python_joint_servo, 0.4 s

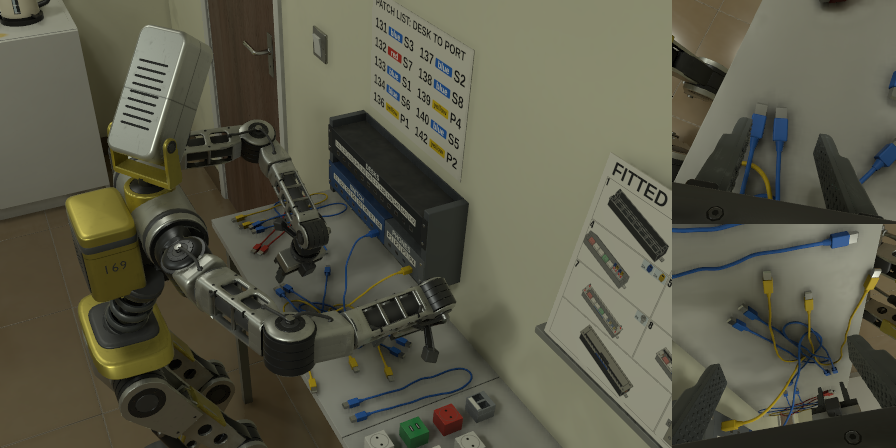R joints 110 79 -115 87 126 -82 -86, 413 -387 185, 1 53 -85, -100 2 0, 100. L joints 90 -3 -114 87 96 -97 8, 350 28 66, -8 50 -86, 99 16 0, 52. Torso joints 375. Base. Camera -209 -1341 1245, 37 73 -57, 89 -45 0
right.servo_j([1.922, 1.375, -2.011, 1.510, 2.202, -1.424, -1.503])
right.gripper.move(0.100)
left.servo_j([1.571, -0.053, -1.982, 1.517, 1.677, -1.685, 0.145])
left.gripper.move(0.052)
torso.move(0.375)
base.move(0.000, 0.000, 0.000)

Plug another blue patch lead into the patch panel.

left.servo_j([1.548, -0.054, -1.995, 1.511, 1.658, -1.666, 0.158])
